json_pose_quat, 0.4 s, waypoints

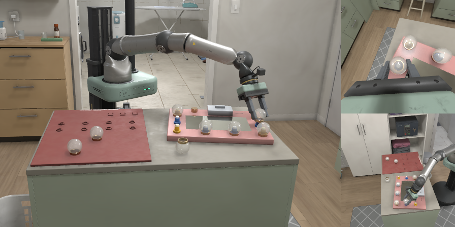R 882 108 70, 56 -11 -82, -18 -98 0, 45. Base. Camera 1679 -988 563, -72 60 -35, 63 78 3
{"arm": {"position": [0.882, 0.108, 0.070], "rotation": [0.028, 0.950, -0.088, 0.300], "gripper": 0.045}, "base": [0.000, 0.000, 0.000]}

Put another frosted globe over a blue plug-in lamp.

{"arm": {"position": [0.882, 0.108, 0.052], "rotation": [0.028, 0.949, -0.088, 0.300], "gripper": 0.033}}
